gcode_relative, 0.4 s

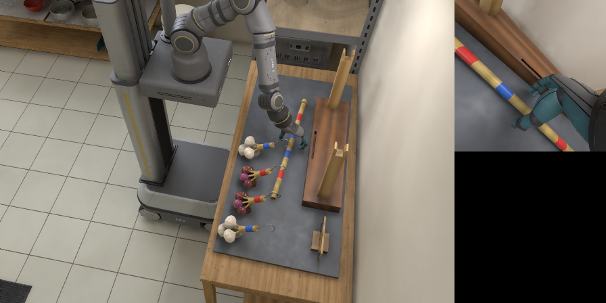R 460 -159 46, -9 1 -100, 99 -12 -9, 59, tips 13 3 105, 18 77 106, 4 74 105. Base. Camera 433 -1045 1219, -13 56 -82, 98 22 0

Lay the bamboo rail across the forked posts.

G91 G1 X-0.8 Y0.0 Z-9.9 A0.0 B0.0 C0.0 S48.4
M100 (thumb) 0.2 4.2 0.0
M100 (index) 0.0 -2.1 0.0
M100 (middle) 0.1 -5.8 0.0
